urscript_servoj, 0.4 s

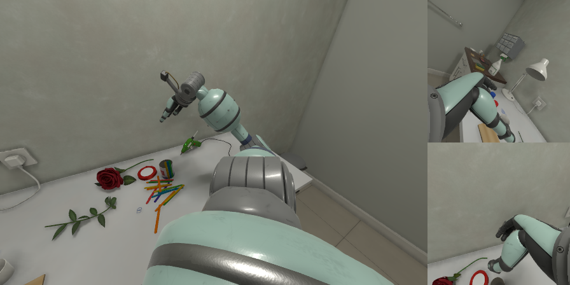R joints -13 61 54 125 51 -95 87, 420 -564 310, 59 24 -77, 31 -95 -6, 54, tips 15 13 124, 23 82 125, 6 82 125, -10 40 66. L joints 0 15 -18 143 0 -60 90, 486 92 212, 57 -77 -31, -81 -58 -6, 72, tips 15 12 123, 16 -105 124, 6 -44 74, -10 -40 66. Torso joints 341. Camera 72 -85 554, 22 -80 -56, -96 -28 1
servoj([-0.2267, 1.0619, 0.9357, 2.1786, 0.8927, -1.6554, 1.5112]) # right
rq_move(110) # right
set_thumb([0.015, 0.013, 0.124]) # right
set_index([0.023, 0.082, 0.125]) # right
set_middle([0.006, 0.082, 0.125]) # right
set_ring([-0.010, 0.040, 0.066]) # right
servoj([0.0081, 0.2554, -0.3070, 2.4874, 0.0086, -1.0435, 1.5689]) # left
rq_move(64) # left
set_thumb([0.015, 0.012, 0.123]) # left
set_index([0.016, -0.105, 0.124]) # left
set_middle([0.006, -0.044, 0.074]) # left
set_ring([-0.010, -0.040, 0.066]) # left
set_torso([0.341])

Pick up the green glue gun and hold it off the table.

servoj([-0.2909, 1.1567, 0.9078, 2.0595, 0.8910, -1.6315, 1.2577]) # right
rq_move(102) # right
set_thumb([0.015, 0.010, 0.124]) # right
set_index([0.023, 0.083, 0.125]) # right
set_middle([0.006, 0.083, 0.125]) # right
set_ring([-0.009, 0.040, 0.066]) # right
servoj([0.0071, 0.2552, -0.3073, 2.4869, 0.0080, -1.0421, 1.5689]) # left
rq_move(65) # left
set_index([0.015, -0.106, 0.124]) # left
set_middle([0.006, -0.043, 0.075]) # left
